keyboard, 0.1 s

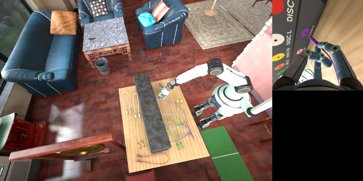R 137 1193 609, -57 80 -21, 80 59 7, 12, tips 0 27 99, 7 4 146, -6 4 146. Base. Camera 1254, -8 86 51, 100 9 0

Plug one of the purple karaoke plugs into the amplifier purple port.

> a4 s1 z5
